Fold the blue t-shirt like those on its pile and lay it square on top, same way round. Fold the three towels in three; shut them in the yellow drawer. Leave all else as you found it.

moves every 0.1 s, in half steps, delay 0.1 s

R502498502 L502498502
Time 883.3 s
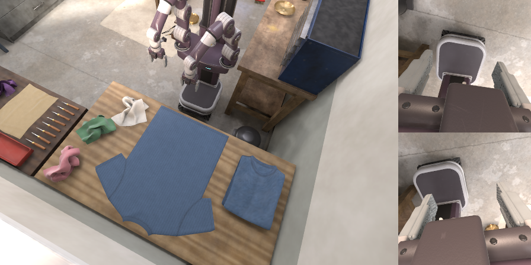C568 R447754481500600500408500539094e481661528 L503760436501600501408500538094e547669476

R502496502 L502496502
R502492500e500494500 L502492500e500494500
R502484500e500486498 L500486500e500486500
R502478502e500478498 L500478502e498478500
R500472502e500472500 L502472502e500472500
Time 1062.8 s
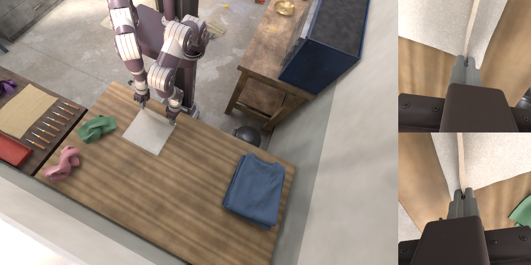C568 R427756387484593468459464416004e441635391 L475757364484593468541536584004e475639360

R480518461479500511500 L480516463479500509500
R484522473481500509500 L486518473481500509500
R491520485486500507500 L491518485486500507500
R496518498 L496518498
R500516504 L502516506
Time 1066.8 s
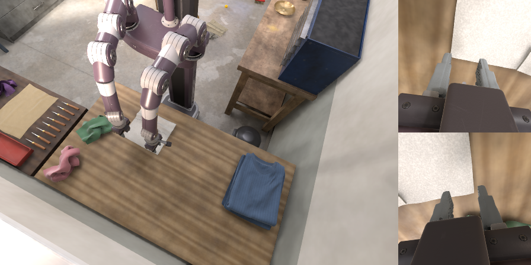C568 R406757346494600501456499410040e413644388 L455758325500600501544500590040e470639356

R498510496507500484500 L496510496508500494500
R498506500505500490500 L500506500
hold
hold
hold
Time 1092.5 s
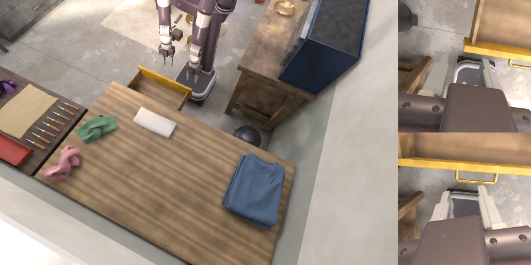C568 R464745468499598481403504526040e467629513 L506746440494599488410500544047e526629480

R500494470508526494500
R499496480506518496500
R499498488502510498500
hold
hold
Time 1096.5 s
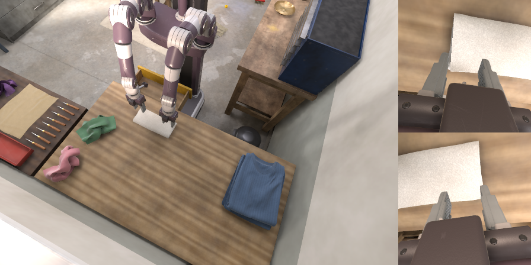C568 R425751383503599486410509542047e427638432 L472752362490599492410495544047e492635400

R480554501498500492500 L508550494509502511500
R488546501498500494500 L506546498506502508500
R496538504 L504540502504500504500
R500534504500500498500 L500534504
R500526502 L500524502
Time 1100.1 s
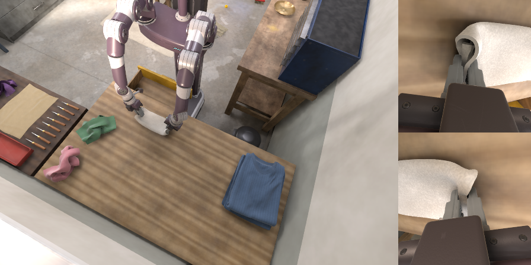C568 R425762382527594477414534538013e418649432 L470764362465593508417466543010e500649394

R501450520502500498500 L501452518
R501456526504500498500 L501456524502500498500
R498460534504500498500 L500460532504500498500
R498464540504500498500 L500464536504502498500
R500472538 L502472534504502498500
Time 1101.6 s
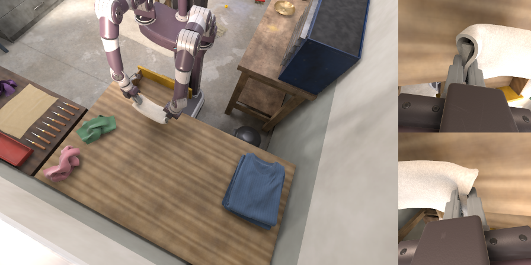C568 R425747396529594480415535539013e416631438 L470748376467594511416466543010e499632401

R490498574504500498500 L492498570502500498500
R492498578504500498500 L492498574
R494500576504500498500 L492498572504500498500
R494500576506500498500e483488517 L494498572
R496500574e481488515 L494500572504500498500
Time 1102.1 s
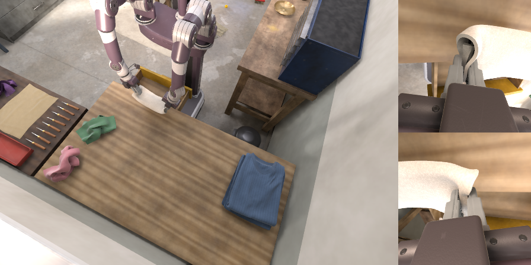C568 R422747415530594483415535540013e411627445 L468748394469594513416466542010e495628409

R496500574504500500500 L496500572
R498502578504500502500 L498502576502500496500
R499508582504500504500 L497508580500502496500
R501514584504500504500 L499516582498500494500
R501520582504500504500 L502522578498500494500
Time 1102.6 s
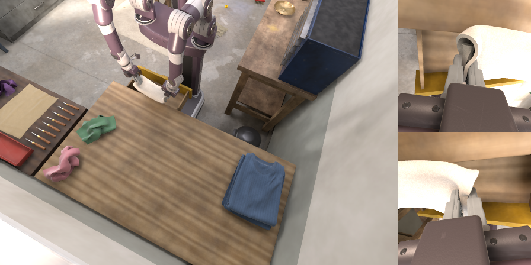C568 R421749436529595485415532541013e407626453 L466750415471595514415468542010e490628421

R502526572504498504500 L500528570498500496500
R501532558506498504500 L501532556498500496500
R502540542506500506500 L502540540498500496500
R500552528504500508500 L501554526496500496500
R501564518504500508500 L501564518496500494500
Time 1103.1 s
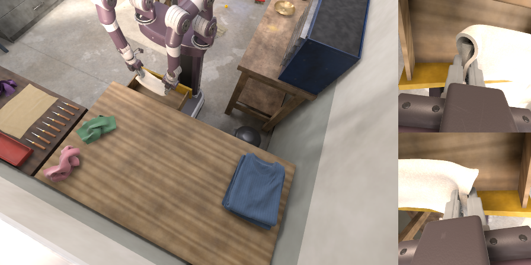C568 R421759452524596488413527542013e407636459 L466760430476596512413473542010e487637432

R499570512504502508500 L501570512496500494500
R500570506504500508500 L500574506494500494500
R500568502504500508500 L500572500494498494500
R500562502502500508500 L502564500496498494500
R500548502500500506500e509548490 L502550500496500496500e475546491
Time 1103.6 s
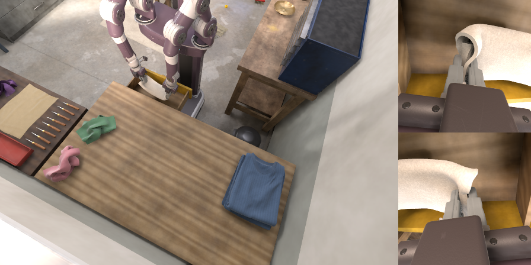C568 R421779453518598492412520543013e411655459 L466780432483598509412480543010e483656433

R500530502 L500532500496500498500
R500514500500500502500 L500514500
hold
hold
L502500500
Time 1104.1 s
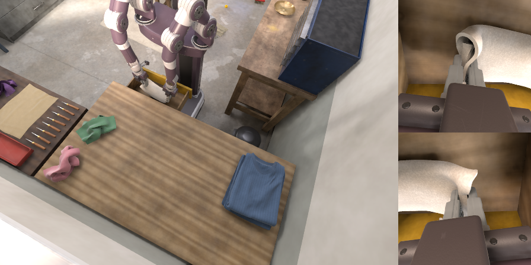C568 R421785453516598492411518543013e411659458 L466786432484598508411482543010e481660432

hold
hold
R500498500 L502498498
hold
R502498500 L502500500
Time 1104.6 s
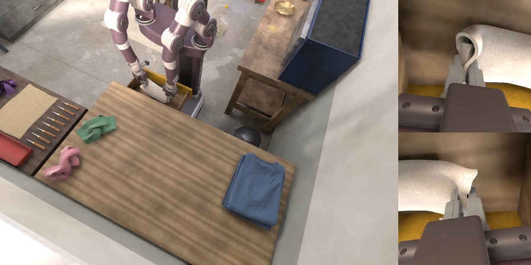C568 R420785453516598492411518542013e411659458 L466786432484598508411482543010e481660432

hold
hold
R500506502 L502506500498500498500
R500516502502502502500 L502514500
R498524502502502504500 L504524502498500496500
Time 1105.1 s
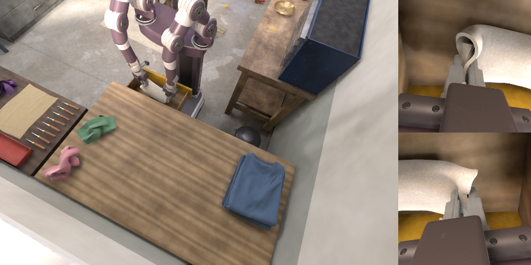C568 R420786453516598492411518543013e412661457 L466787432485599507411483543010e481662432

R498530504502500506500 L504532500498500496500
R500534504504500506500 L502534500496500494500
R500532504504500506500 L504532500496500494500
R498524502502500506500 L504526500496500494500
R500516502502500504500 L504518500
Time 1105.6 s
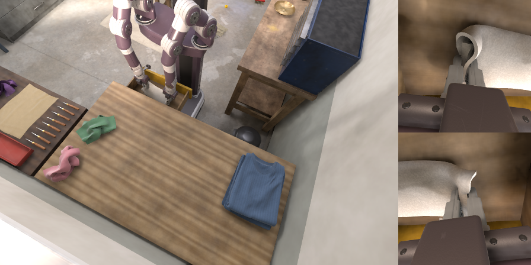C568 R420795453511599495411512543013e415669458 L467796432489599506411487544010e479670433

R500508502 L504508500
R500502502500500502500 L504502500498498498500
hold
hold
R494500504502500502536 L508502498498500498538
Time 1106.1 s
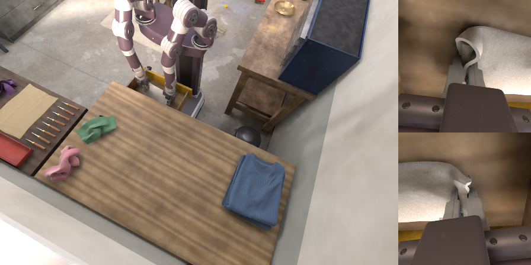C568 R420796453510599495410511543013e416670459 L467798432490599505411489543010e479672434

R488500507502500504500 L514502495498500496500
R483500509504502506500 L520500493496500492500
R483496511504502508500 L520498493496500492500
R481492511504500508500 L520494493496500492500
R483486509504500508500 L520486493496500492500
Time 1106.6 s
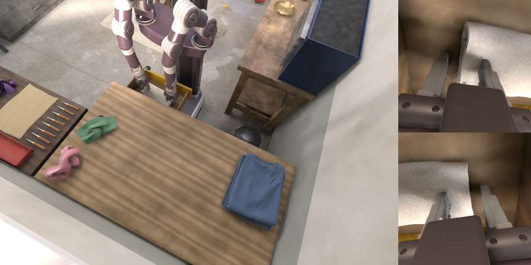C568 R416796455505600497410506544049e415670462 L470798430495600503410494544048e480671433

R488474505504500506500 L514476495496500494500
R494464504502500504500 L508464494496500496500
R496452502502500504500 L506452498498500496500
R500440504 L504442500498500496500
R500432502 L502432500
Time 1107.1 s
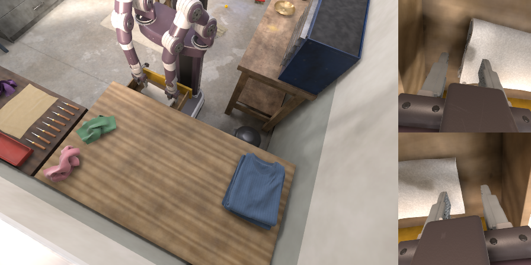C568 R413787456501600499410501544049e417658465 L473788428500600500410499544048e480660434

R498426500 L500426498
R498418496 L498418496
R498414494 L498414496
R498426496 L498426496
R500444498502500500500 L498444498
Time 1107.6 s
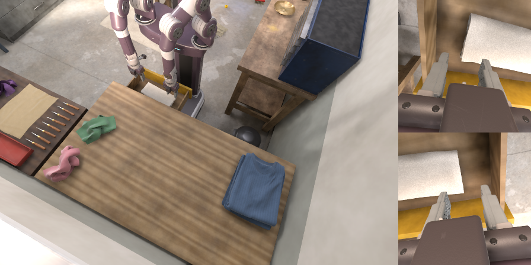C568 R413765455500600499410501544049e416637464 L473766427500600499410500544048e480638433

R502470498 L500470500
hold
hold
hold
hold
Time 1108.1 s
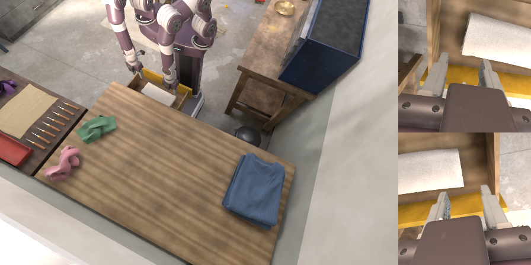C568 R413760455500600500410500544049e416633463 L473761427500600500410500544048e479635433

hold
L500496502
hold
hold
hold
R496492494498492498492 L498492494502502502492
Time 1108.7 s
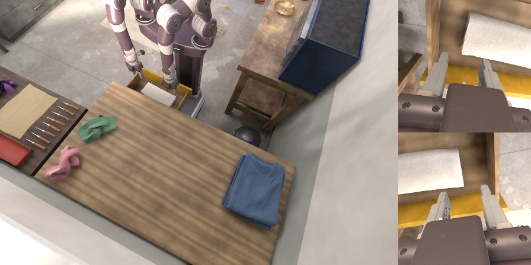C568 R413760455500600500410500544049e416633462 L473761427500600500410500544048e479634433

R491486483496482496500 L495486486504504504500
R486482471496474494500 L489478477506508506500
R480478463494470492500 L484474471506510506500
R478476461493466490500 L482474471508510506500
R476476461493464490500 L482474473508510508500
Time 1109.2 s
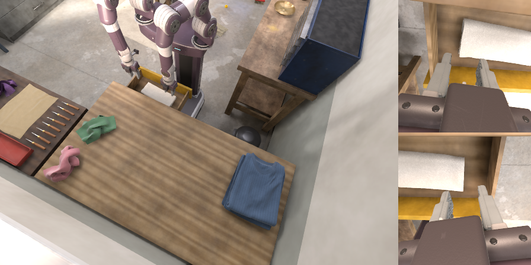C568 R408754447507600496402508520041e407628454 L469755420495600506414493550040e477628422

R476478461492466492500 L481476475506512508500
R478482461490466491500 L481478477506512508500
R478484461488466491500 L481480479507510510500
R478484461488466493500 L481482479507510510500
R478486463490466497500 L481486481504510506500
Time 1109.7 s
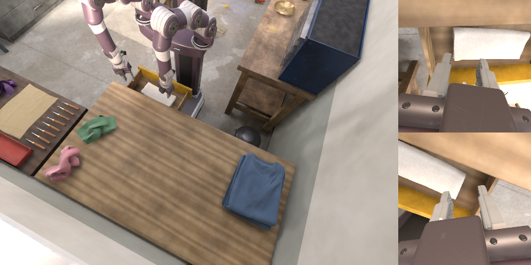C568 R402749436517598492402516485041e398624449 L463749413487598513421482558040e477624413

R476488463490466499500 L481488483500510504500
R474488462490464503500 L477488483498512502500
R476488463492464506500 L475488485498512500500
R476490461492464508500 L473488486498510500500
R476490463492464508500 L471490488496510500500
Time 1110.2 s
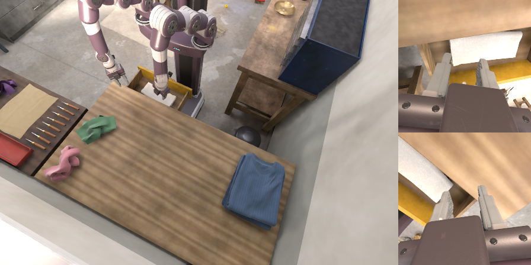C568 R395746426517598491413510452041e397624449 L456746409487598514427481566040e475622414

R474490464492466508500 L471490490496512500500
R474490464492466508500 L469490490496512500500
R476492465494464508500 L466492492498512500500
R478492465494464508500 L466492494498510500500
R478492465494466508500 L468492494496510500500
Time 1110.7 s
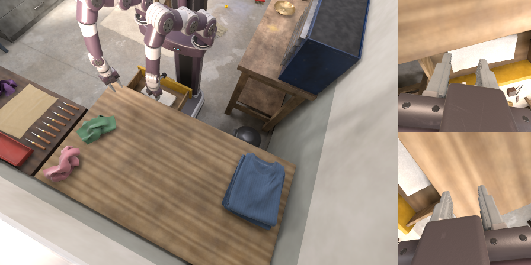C568 R387744416513599490434501425041e397626448 L447744406490599512435484574040e471623417

R478494467494466508500 L468494494496512500500
R480496469494464508500 L468496494498510500500
R480496467494464508500 L468496496498510500500
R482498467496466508500 L470496496496510500500
R482498469495466510500 L470498496496510500500
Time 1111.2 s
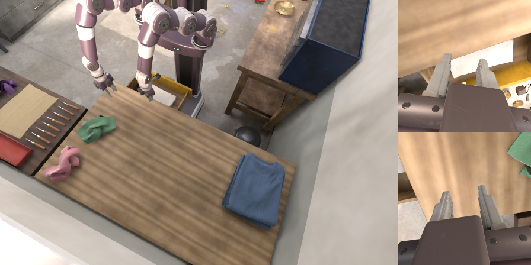C568 R381744406510599489463494407041e396630446 L438743404492599511443487581040e467625420

R484498469495464512500 L470498496496510502500
R484498469495464512500 L472498498494510502500
R484498471495466510500 L472498498494510500500
R486498471497466510500 L470498498496510500500
R486498471497466512500 L470500498496508502500
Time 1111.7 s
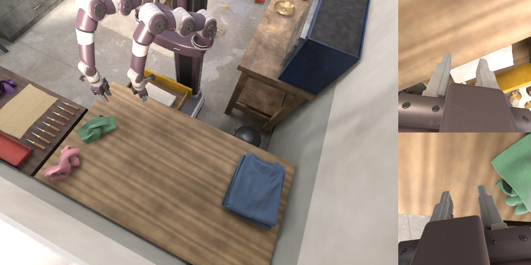C568 R376743397504599488497489401041e397634443 L429743403493600507451490587040e463628423

R486500471497466512500 L470500498494508502500
R486498471497466512500 L470500500494510502500
R486498473497464512500 L470500500494510500500
R486498473499464512500 L472500500496510500500
R488500473499466512500 L470500502496510502500
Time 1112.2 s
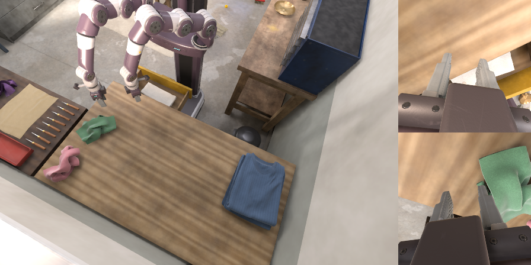C568 R371744389497599488532489406041e398639441 L420744402494600503459495591040e459631425

R488500473499466510500 L470502502494508502500
R489502475499466510500 L470504502494508500500
R489502475499466512500 L470502502496510500500
R491500475501466512500 L472504504496510502500
R493500480501472510500 L478504503496506502500
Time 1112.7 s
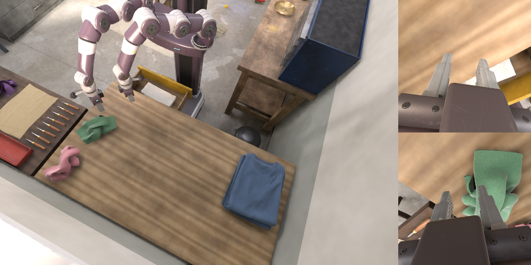C568 R368745382492599487562495422041e398646438 L411745403494600499468499595040e455636428

R497500488500480508500 L486502503496504500500
R498498494500490504500
L500498502
hold
hold
hold
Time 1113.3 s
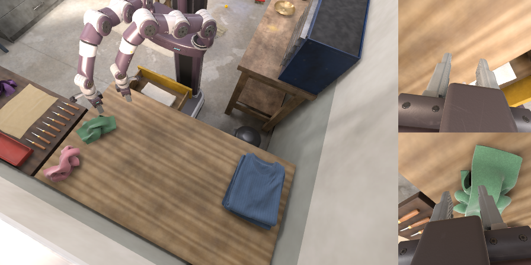C568 R367745380490599486569497428041e399647438 L409746403494600498469500595040e454638429

hold
R504496500
L504498500
R504496502
hold
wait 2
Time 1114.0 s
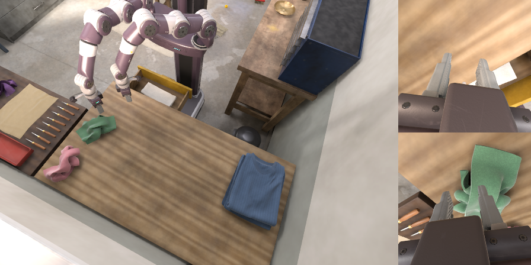C568 R367745380490598486569497428041e399647438 L409746403494600498469500595040e454638429

B503499500
B512495500
B525490500
B537486499
B545483499
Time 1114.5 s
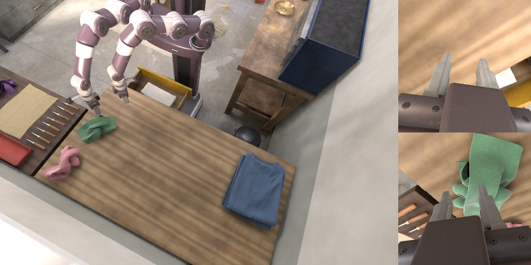C568 R360744373489598486569497428041e391648430 L402745396493600497469500595040e446638421

B550481499
L502498502 B550481499
B546482499
B539485500
B529489500
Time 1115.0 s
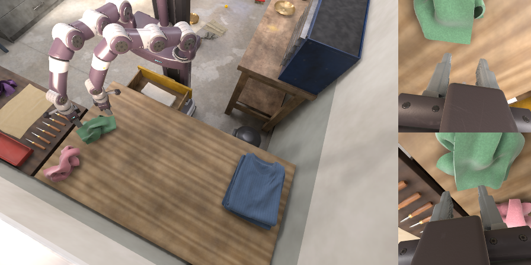C568 R338745354490599486569497428041e371647412 L381746377494600498470500595040e426637403

B516494500
hold
hold
hold
hold
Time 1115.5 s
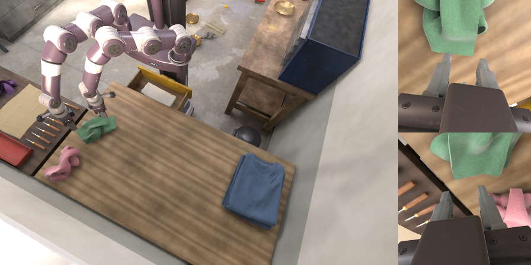C568 R336744352489598486569497428041e368646409 L379745375494600498470500595040e423637400

hold
hold
hold
hold
hold
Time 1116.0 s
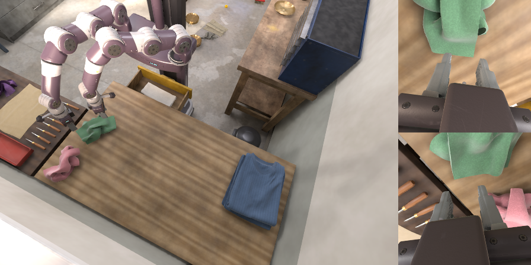C568 R336745351489598486569497428041e368647409 L378746374494600498470500595040e423637400

hold
R500516502500502498497 L504518504498498498497
R498536504502504496500 L506538508498496498500
R496552506502506492500 L505554512496492496500
R498560508503508490500 L503560512494492496500
